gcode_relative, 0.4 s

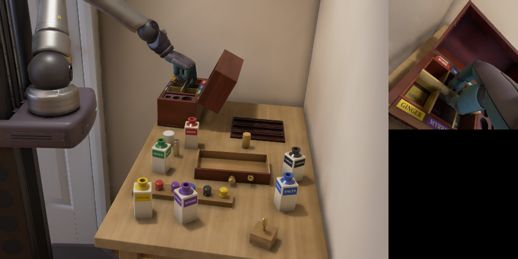R 430 342 104, 9 -1 -100, 99 -12 9, 0, tips 15 38 124, 23 53 125, 7 52 125, -11 43 56, -22 41 51. Base. Camera 443 -1123 667, 1 89 -45, 100 0 3

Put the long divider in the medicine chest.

G91 G1 X0.1 Y0.1 Z-9.3
